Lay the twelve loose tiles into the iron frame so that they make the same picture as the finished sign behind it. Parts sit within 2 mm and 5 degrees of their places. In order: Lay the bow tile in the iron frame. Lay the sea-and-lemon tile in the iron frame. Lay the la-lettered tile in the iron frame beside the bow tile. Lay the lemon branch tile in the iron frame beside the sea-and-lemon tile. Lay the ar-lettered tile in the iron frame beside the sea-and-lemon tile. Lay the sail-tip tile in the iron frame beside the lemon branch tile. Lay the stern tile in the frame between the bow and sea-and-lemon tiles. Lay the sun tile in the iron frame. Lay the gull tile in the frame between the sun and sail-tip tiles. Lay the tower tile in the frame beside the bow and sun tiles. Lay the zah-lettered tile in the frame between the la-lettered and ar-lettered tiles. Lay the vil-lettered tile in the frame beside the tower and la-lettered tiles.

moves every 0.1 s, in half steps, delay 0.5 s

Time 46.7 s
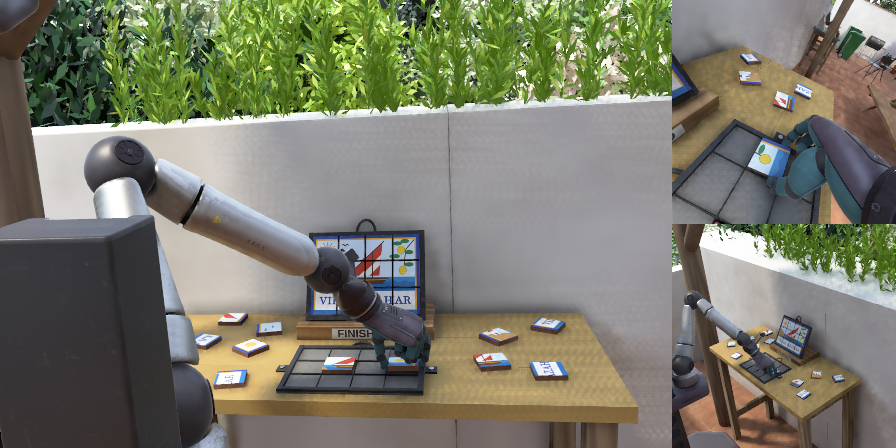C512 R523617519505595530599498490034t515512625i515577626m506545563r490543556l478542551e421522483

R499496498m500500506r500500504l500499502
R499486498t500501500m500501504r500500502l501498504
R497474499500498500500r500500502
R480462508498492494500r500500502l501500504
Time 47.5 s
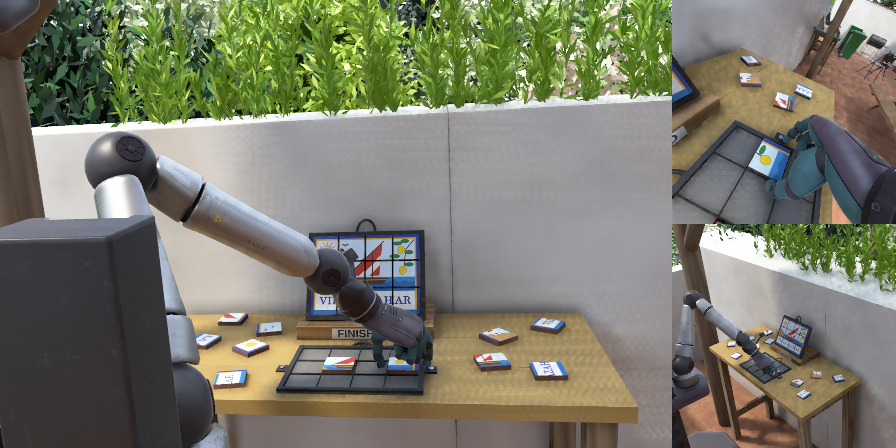C512 R523616519505595531600498490043t516507625i515587626m506544573r490541563l478539557e421521482

R377486558496458484500
R378490560495456489500
R379492559494456492500
R379496559496456495500
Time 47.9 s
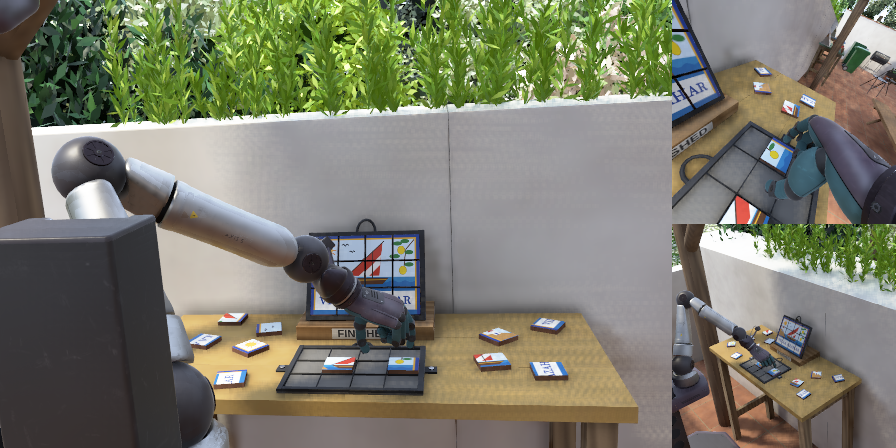C512 R511609525509595529599489504043t516507625i515587626m506544574r490541565l479539559e407522475

R379498559495456498500
R379502559494454502500
R380504561495454504500
R380508561493454505500
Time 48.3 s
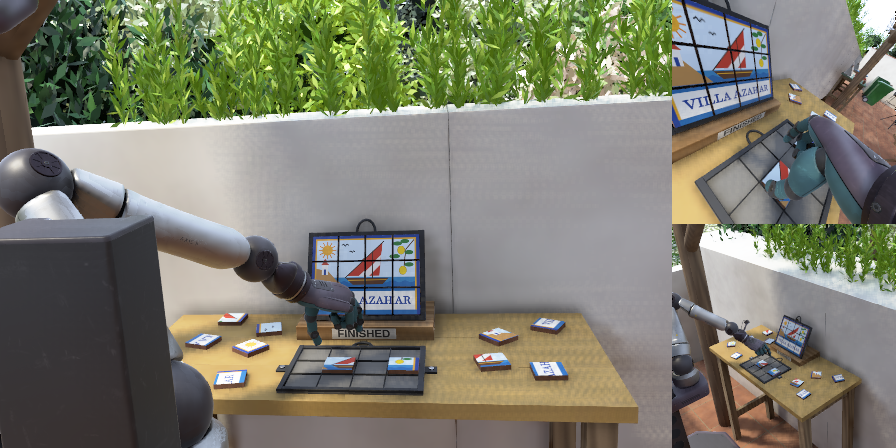C512 R489607536510595528593481531043t516507625i515587626m506544574r490540566l478539559e395524464

R380510561492454506500
R382514560490454506500e540478507
R384516559489454509500e545480520
R389516557489456509500e543486530
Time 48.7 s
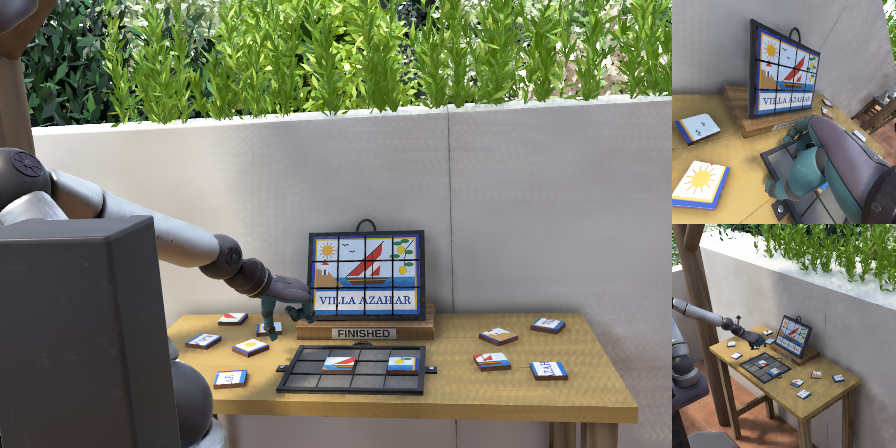C512 R466608547502596527581483556043t516507625i515587626m506544574r490540566l478539559e395522456

R397516554489458509500e540490538
R420516542490468508500e531496537
R443514530492476506500
R471508514
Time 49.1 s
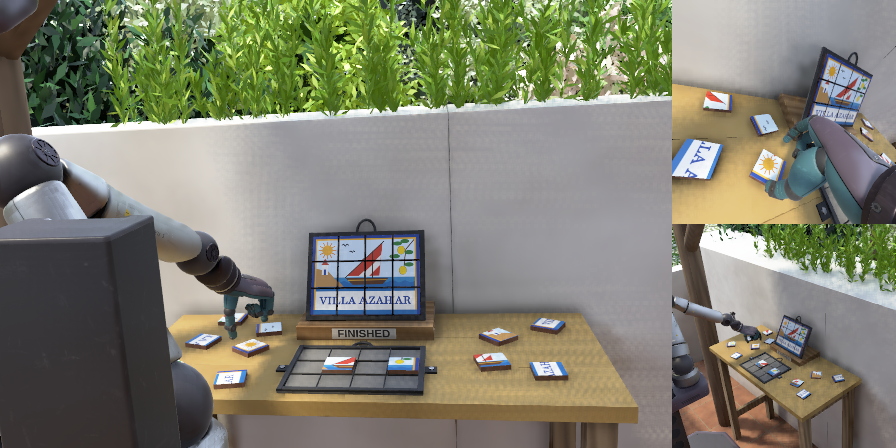C512 R444611558492598520563489577043t516507625i515587626m506544574r490540566l478539559e401518456

hold
hold
R502498499501500502500
hold
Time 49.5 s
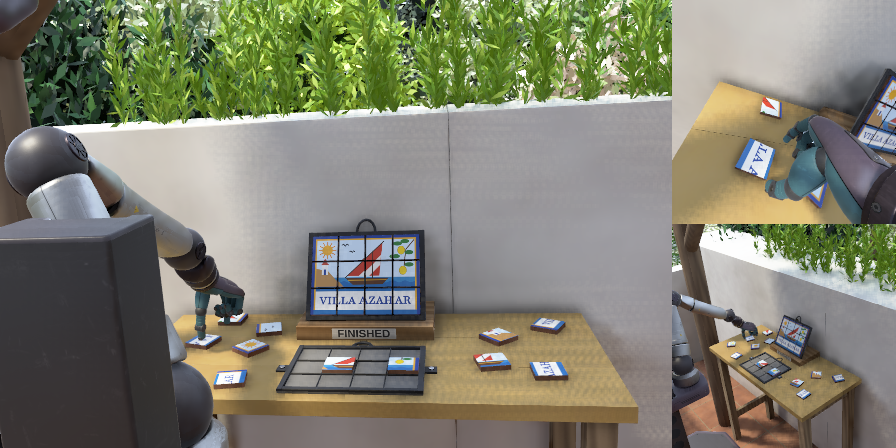C512 R428614566485598511545497589043t516507625i515587626m506544574r490540566l478539559e406517463

hold
R503508497
R505518496
R505524496
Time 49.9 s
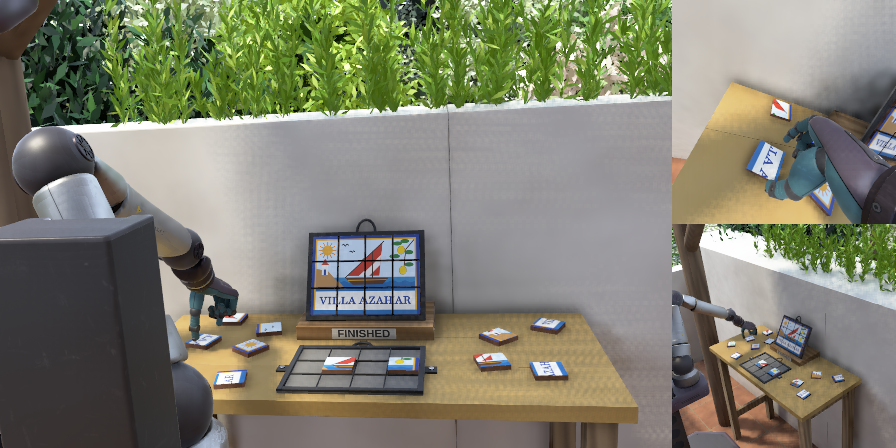C512 R427614567484598509543498590043t516507625i515587626m506544574r490540566l478539559e407517464

R503524497
R501518497
R501514497t500505500i500495500
R501508497t500511500i500489500
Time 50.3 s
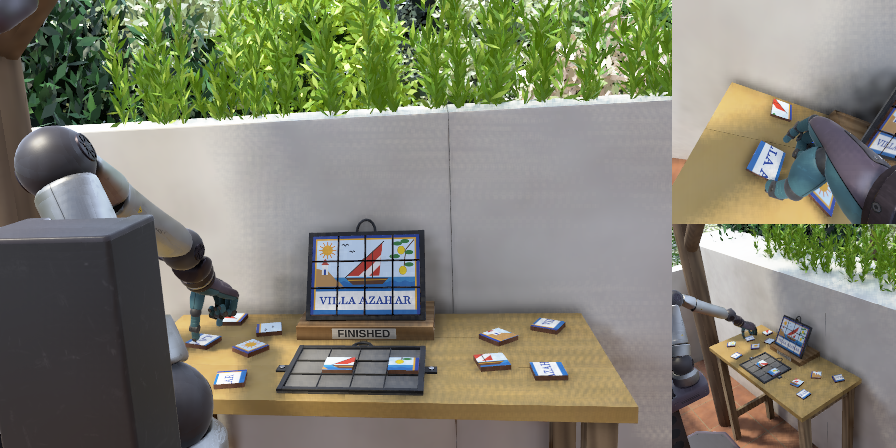C512 R427616567484598510543498590043t516507625i515587626m506544574r490540566l478539559e407517464

R503506497i500489500
R504504498t500510500i500488500
Rt499502500i500497500
Rt499511498i501489498m500500498r500500498l501501498
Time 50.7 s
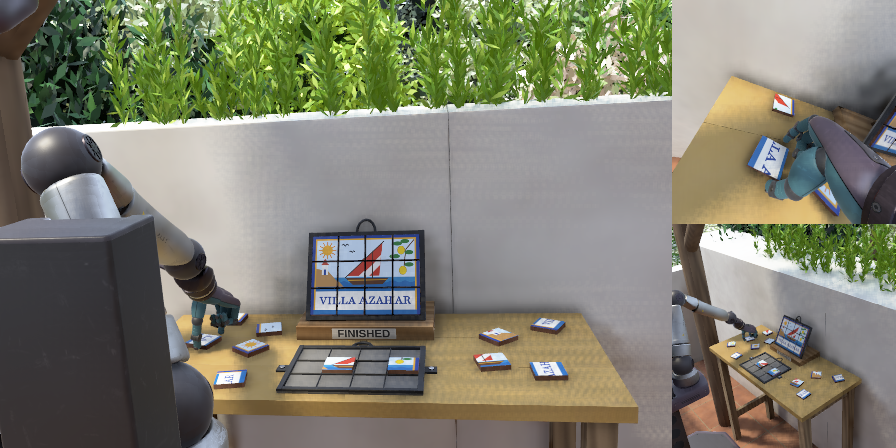C512 R427619567484598510543498590042t516508625i515586626m506544574r490540566l478539559e408518466

Rt500520497i502482496m500500497r500500497
R501502497t500523496i502481495m500500497l501501497
R501500497t500526495i502479495m500500497r500500497
R501490497t500524496m500500497r500500497l500500498
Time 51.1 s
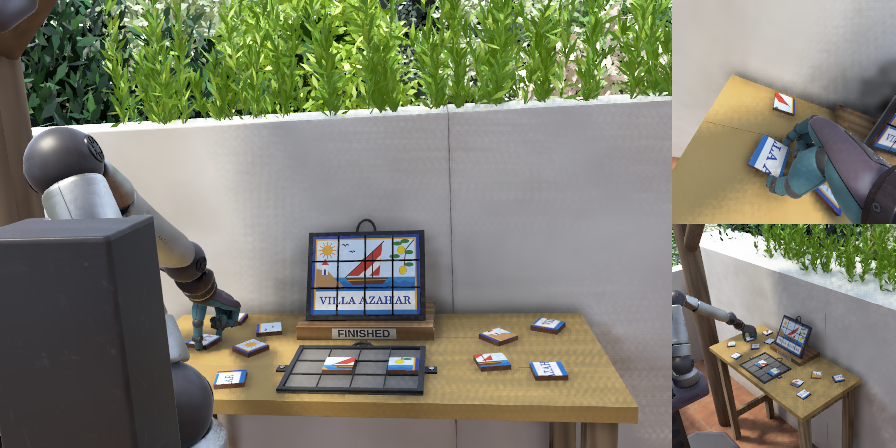C512 R427620567483598510543498590034t516512625i515577626m506544574r490540566l478539559e409518467

R503474497502496499500m500500497l500500498
R514456488507488497500m500500497r500500497l500500498
R528448478512480493500
R532458474514478492500t501524496m500500497r500501497l500501498
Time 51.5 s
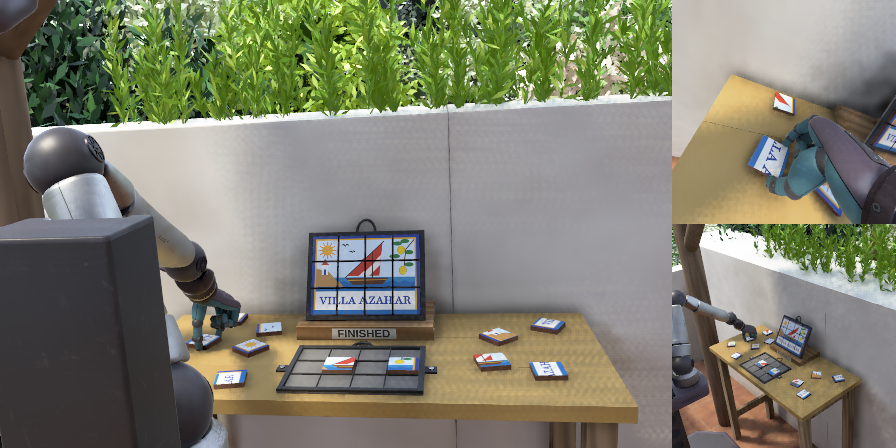C512 R427620567483598509543499590032t516513624i515576625m506544571r490540563l479540556e408518467

R527472476510480494500
R522486480508482494500m500500497r500501498l500501498
R521490483506484493500e556484483
R521490483507484495500e556486483
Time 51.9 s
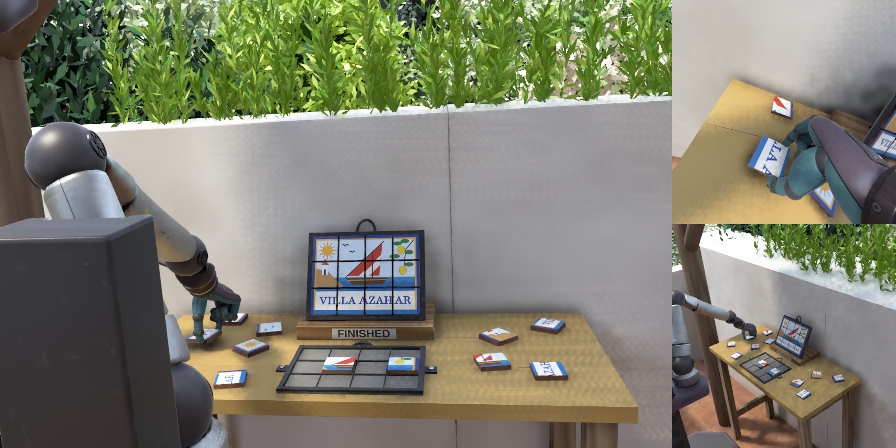C512 R429614565485598511537495593032t515513624i515576625m506544567r490540559l479540554e414514463

R521488483507484495500m500501499r499501499l500501499
R521490483507484495500
R521488483506484493500
R521490483506484493500
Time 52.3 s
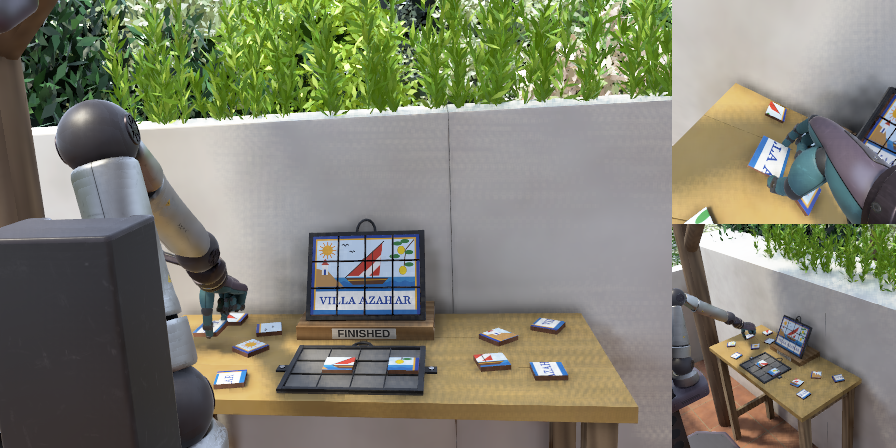C512 R433611562487598516526488596032t515513624i515576625m506544564r490541557l478541552e427509458

R519490483507486495500
R519492483505486496500
R517492484504486494500
R517492484504486494500
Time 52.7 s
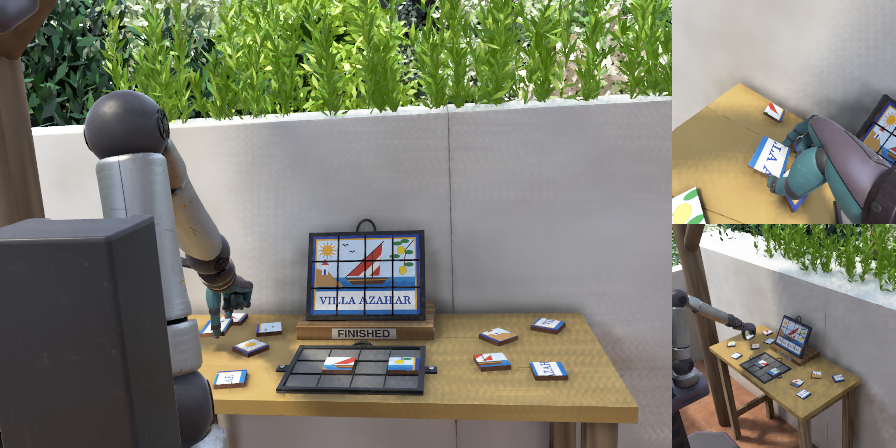C512 R437609559489598518516484597032t515513624i515576625m506545563r490542556l478542551e437507455

R517492484504486494500
R517492484505488496500
R517492484505486496500
R518492486505486496500
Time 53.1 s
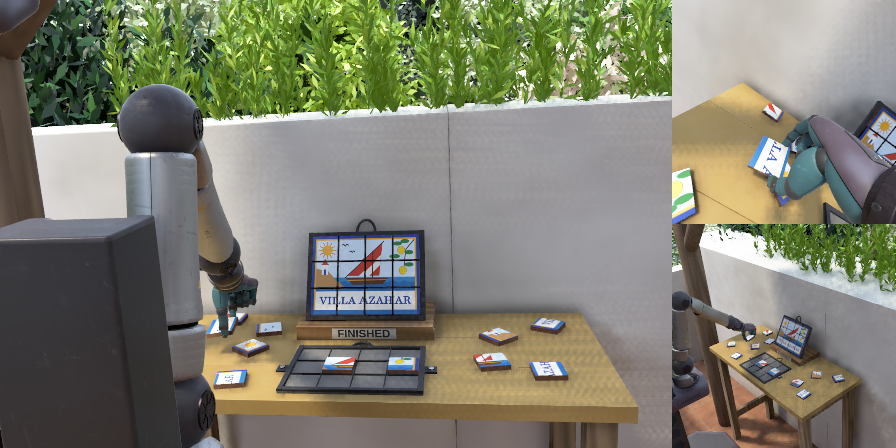C512 R440608557491598520506480598032t515513624i515576625m506545563r490542556l478542551e448506452

R522490484504484494500
R532490474504474490500e541506468
R546488464505464485500e536504457
R557486455506456482500e532504452
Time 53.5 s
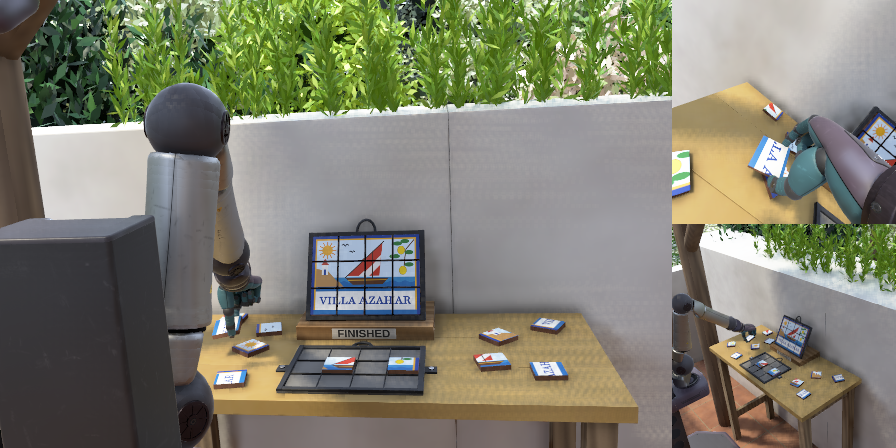C512 R443607554493597522497478597032t515513624i515576625m506545563r490542556l478542551e458507449

R569488447502446480500e520502455
R579490439499438477500
R586496436493432477500
R587502433487430479500
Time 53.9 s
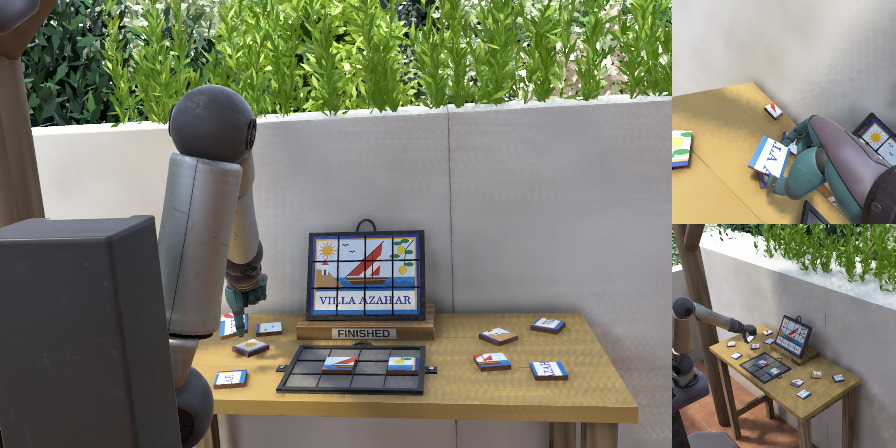C512 R448606550496597523482476595032t515513624i515576625m506545563r490542556l478542551e465508443

R590508434482430484500
R590512434478430490500
R589518437474432496500
R588524440472432501500
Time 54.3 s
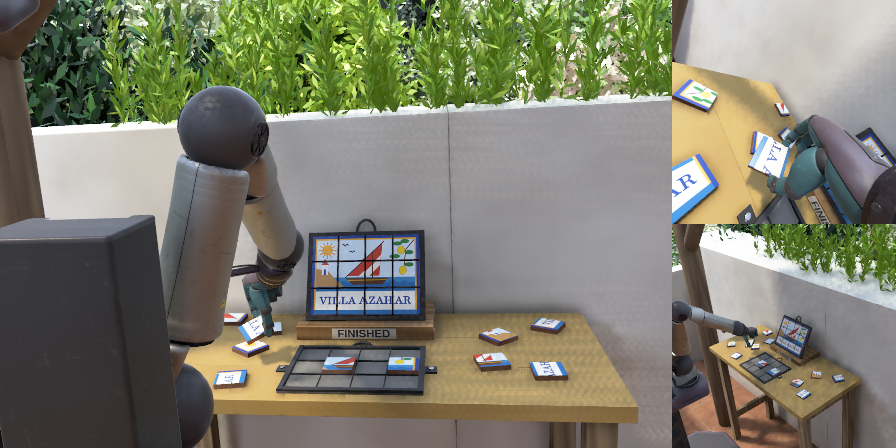C512 R461604541501597524446481582032t515513624i515576625m506545563r490542556l478542551e469508436

R581528445471436508500
R573528452472442512500
R556526464477456512500
R539520473485470511500
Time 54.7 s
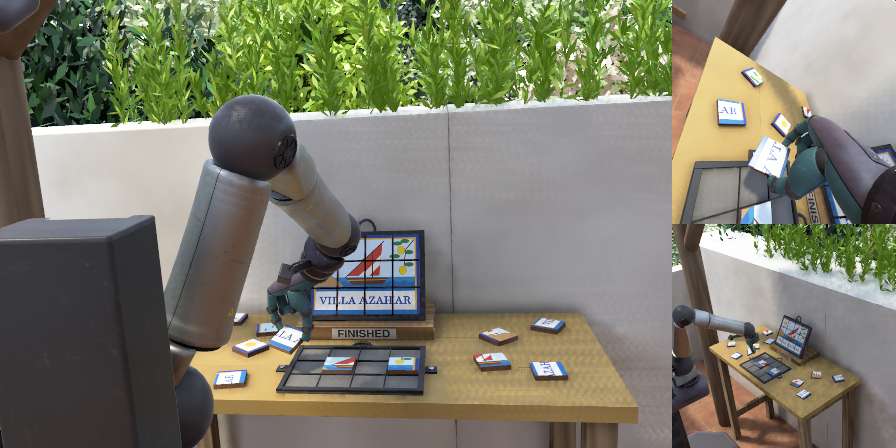C512 R477605529500599513415493552032t515513624i515576625m506545563r490542556l478542551e480513437

R520512485490484506500
hold
hold
hold
